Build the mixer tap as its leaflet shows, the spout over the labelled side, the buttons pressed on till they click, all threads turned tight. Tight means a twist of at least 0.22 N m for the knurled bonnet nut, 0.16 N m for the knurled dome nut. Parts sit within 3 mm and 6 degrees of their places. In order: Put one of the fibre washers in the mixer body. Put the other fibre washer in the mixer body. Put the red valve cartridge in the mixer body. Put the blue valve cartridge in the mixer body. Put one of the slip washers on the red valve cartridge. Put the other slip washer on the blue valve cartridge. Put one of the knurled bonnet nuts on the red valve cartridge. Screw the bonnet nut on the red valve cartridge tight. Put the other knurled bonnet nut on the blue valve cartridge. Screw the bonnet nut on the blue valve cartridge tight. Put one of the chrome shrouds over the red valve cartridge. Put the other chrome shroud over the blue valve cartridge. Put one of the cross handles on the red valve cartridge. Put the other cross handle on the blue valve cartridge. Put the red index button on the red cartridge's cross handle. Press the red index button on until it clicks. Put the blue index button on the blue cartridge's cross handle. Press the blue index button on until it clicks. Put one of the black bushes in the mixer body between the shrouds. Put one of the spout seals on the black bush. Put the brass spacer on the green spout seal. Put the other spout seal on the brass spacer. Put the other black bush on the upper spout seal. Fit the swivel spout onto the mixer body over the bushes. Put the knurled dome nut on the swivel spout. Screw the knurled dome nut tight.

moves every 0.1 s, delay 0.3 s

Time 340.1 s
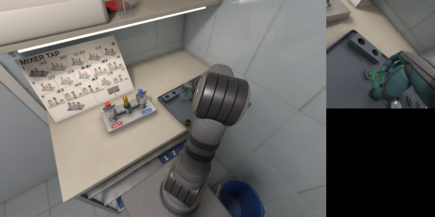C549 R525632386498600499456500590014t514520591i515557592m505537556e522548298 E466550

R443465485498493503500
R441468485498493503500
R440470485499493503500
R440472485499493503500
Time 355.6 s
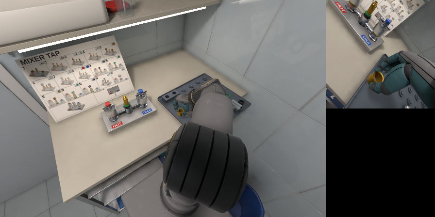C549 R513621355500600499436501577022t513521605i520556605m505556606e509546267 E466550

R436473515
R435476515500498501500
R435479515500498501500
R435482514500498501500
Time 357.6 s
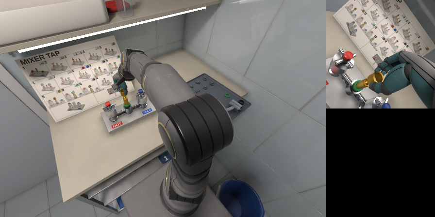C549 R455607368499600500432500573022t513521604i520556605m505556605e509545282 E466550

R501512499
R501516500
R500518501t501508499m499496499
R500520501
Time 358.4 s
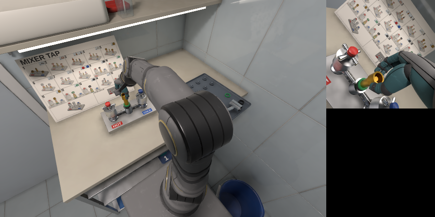C549 R455614367499600500432499573022t512521605i520555605m505556606e509545284 E466550

R500513501
R500509501
Rt502508498m500495498
hold
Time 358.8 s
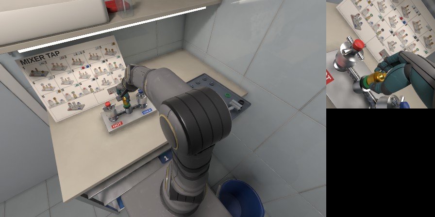C549 R455620367498600500432499573022t512521605i520555605m505556606e509545286 E466550

hold
hold
hold
R501500500
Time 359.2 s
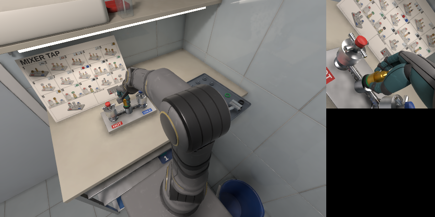C549 R455622367499600500432499573022t513521604i520555605m505556605e509545287 E466550

R501501500
hold
hold
Rt500506499i499498499m500497499
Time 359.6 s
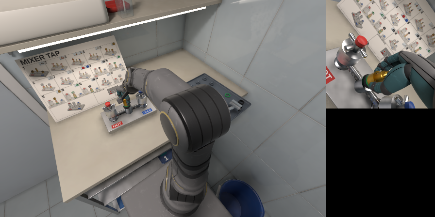C549 R455622367498600500432499573022t514521604i520555605m505556605e509545286 E466550

Rt500502500i500499500m500499500
Rt500499500i500501500m500501500
Rt500499500i500501500m500501500
Rt500498500i500502500m500502500
Rt500498500i500503500m500502500
Rt500495500i500505500m500505500
Rt500497500
Ri500503500
Rt499500500
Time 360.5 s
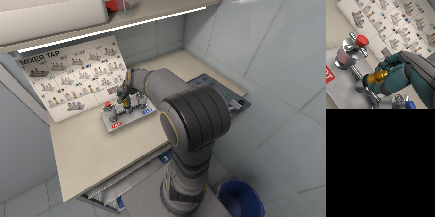C549 R455622367499600500432499573028t513518605i520559605m505559605e509545286 E466550

R500499501i500501500
R500494500
R500488500
R500481500
R500476501
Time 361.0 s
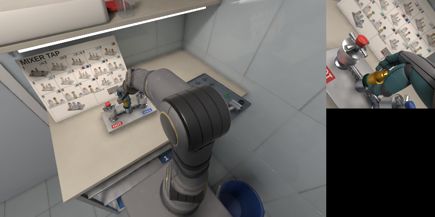C549 R455622367499600500432499573034t513516605i520562605m505563605e509545286 E466550

R500477501500500499500
R500481501500500498500
hold
R500494501
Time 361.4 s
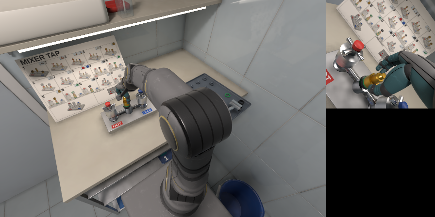C549 R455616367499600500431499573034t513516605i520563605m505563605e509545283 E466550

hold
hold
hold
hold
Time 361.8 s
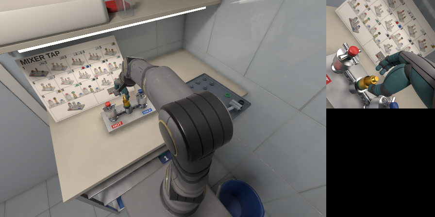C549 R455612367500600500431500573034t513516605i520563605m505563605e509545283 E466550

Rt500497500i499504501m500497498
Rt500489501i497513502m499485489
Rt500480500i495521500m499475473
Rt500478499i494519499m500479465
Rt500482498i495514497m501488469
Rm501498482
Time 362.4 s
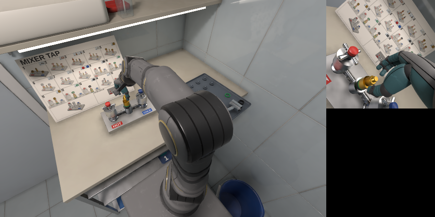C549 R455612367500600500431500573042t512507606i518575607m504548595e509545283 E466550

Rm500499492
Rm500500497
R501499501t500507501i500498500
R504495501500502500500t501510499i500493501
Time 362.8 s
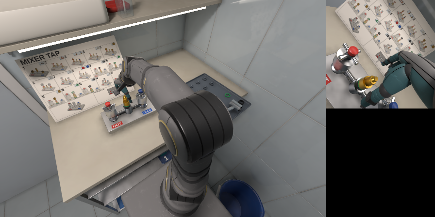C549 R455612367500600500431500573060t512490603i513588604m505537564e509545283 E466550

R508491502500504500500t500514493i500488494
R519488505500508500500t500513488i500485488
R531488508500512500500t500511488i500488487
R546490512500515500500t500508493i500492493e495501484
R557493514500517500500t500505498i500497500m500500499
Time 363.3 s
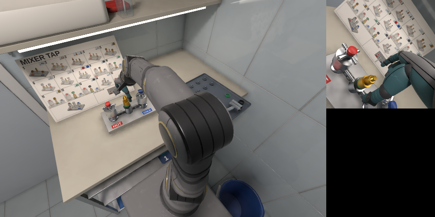C549 R457611367500600500433500575042t513502601i513577603m505537563e509545281 E466550

R564497516500518500500t500499499i500500499m500499500
R568500517500519500500t500502498i500501499m500499500
R570503517500519500500t501509497i501495498m500500499
R571505518500519499500t500500499i500500499m500501500
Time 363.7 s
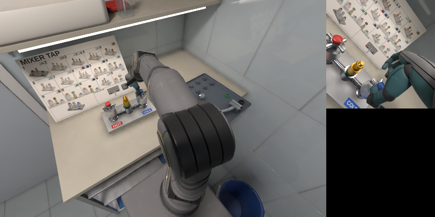C549 R472607371500600500447500585028t513512592i513568594m505537562e507545276 E466550

R570507517500519499500t500502500i500499499
R570508517500518499500t500497501i500500499m500500501
R570508517500518500500i500499500
R570509518500518500500t500499500
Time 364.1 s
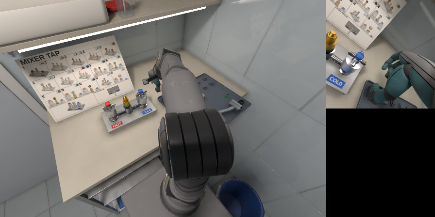C549 R495608377500600500466500594024t514515590i513566592m505537562e508545277 E466550

R570510518500518500500
R570512517500518499500
R570512517500518499500
R569513517500518499500
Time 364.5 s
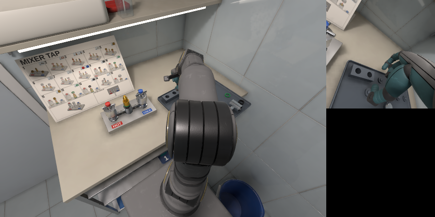C549 R518611382499600500486500599025t514513591i513566591m505537563e512545283 E466550

R569514517500518499500
R569516517500518499500
R568517516500518500500
R568518517500518500500
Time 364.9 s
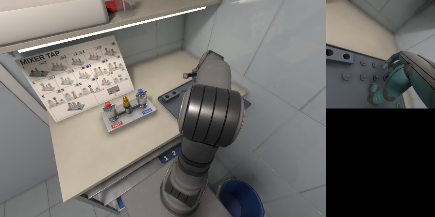C549 R541615387500600500507500600025t513513591i513566592m505537563e518546292 E466550

R567519516500518499500e528516530
R566521516500518499500
R561522515501518499500
R554523514501517499500
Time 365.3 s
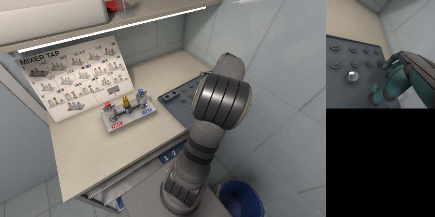C549 R564621393499600499527501596025t513513591i513566592m505537563e527550302 E466550

R542524511501515499500
R531524508500512499500
R517522505500508500500
R508518503
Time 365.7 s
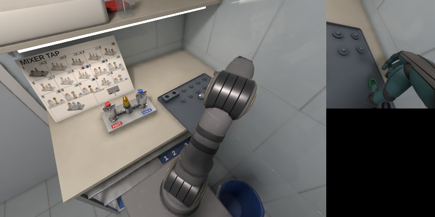C549 R583628397500600500546500589025t513513591i513566592m505537563e535557311 E466550

R502512501
hold
hold
hold
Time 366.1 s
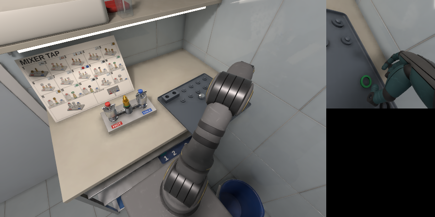C549 R590635399500600499554501584025t513513591i513566592m505537563e537560315 E466550

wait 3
R499499500
hold
hold
R499502500500501499500
R498505500501501499500
R498511501
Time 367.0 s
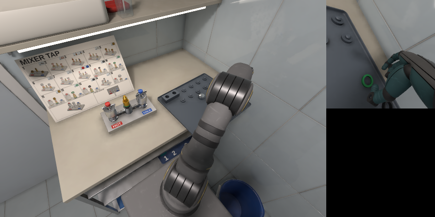C549 R590636399500600500554500584025t513513591i513566592m505537563e537560315 E466550

R498516501
R499519501
R499520500
R500516500
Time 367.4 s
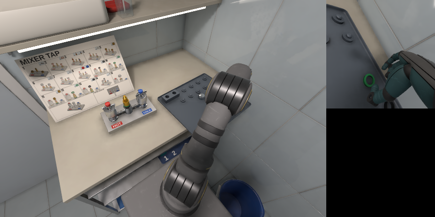C549 R589639399501600500554499584025t513513591i513566592m505537563e536561316 E466550

R500513500
hold
hold
hold
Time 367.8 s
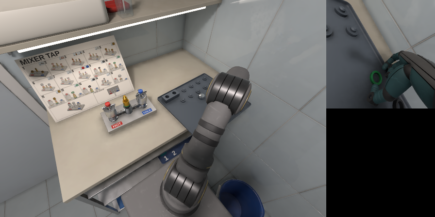C549 R589645399501600500554499584025t513513591i513566592m505537563e538562318 E466550

hold
Rt500504500i500495500
hold
Rt500504500i500495500
Ri500495500
Rt500502500i500495500
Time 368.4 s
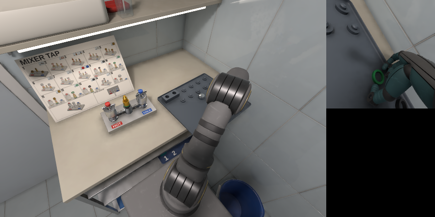C549 R589646399501600501554499584023t513515591i513563592m505537563e538563318 E466550

Ri501495500
Rt501503500i501495500
Rt501504500i501495500
Rt500501499i500499499m500500499
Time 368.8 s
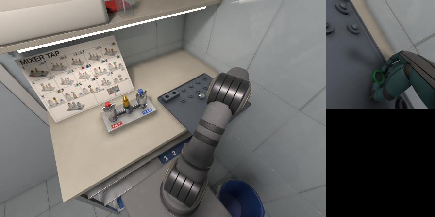C549 R589646399501600500554499584016t513518591i514557592m505536563e538563318 E466550

Rt500503499i500497498m500500497
R499498500
R499492500t500504499i501495498m500500497
R499484500m500500497
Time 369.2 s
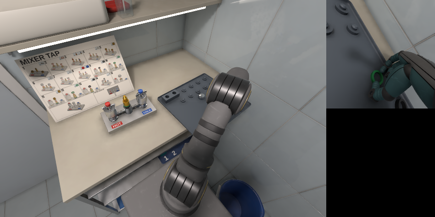C549 R589645399501600501554499584015t514519591i515555592m505536562e538563318 E466550

R499476500500499500500
R495472499500497501500m500500497
R487471497500494501500
R474472494500490501500
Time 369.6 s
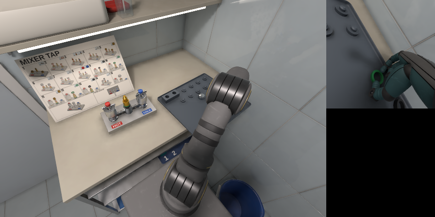C549 R589643399501600501554499584014t514520591i515556592m505537558e537561317 E466550

R461472491499487502500m500501498
R450473489499484502500
R443474487499483502500
R439475486500482502500
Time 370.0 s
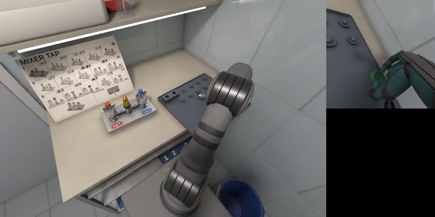C549 R584633398500600501548500588014t514520591i515556592m505537556e534556311 E466550

R436477485499482502500
R435478485499482502500
R434480485499483503500
R434481485499483503500
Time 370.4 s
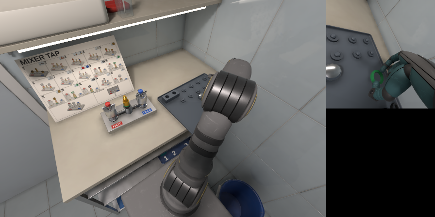C549 R566625393498600500530501595014t514520591i515556592m505538554e527550301 E466550

R433482485499483503500
R433483485499483502500
R433484485500483503500
R434485484500482503500
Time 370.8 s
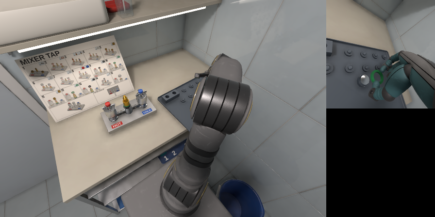C549 R544618388496600499511502599014t514520591i515556592m505538554e519546292 E466550

R434485485499482503500
R433486485499482502500
R433487485499483502500
R433488484499483502500
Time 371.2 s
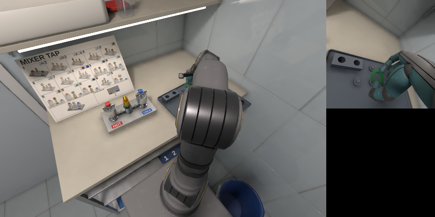C549 R522613383493600498491502600014t514520591i515556592m505538554e513545284 E466550

R433489484499483503500
R433490485500482503500
R433492485500482503500
R433493485500482503500e495500500
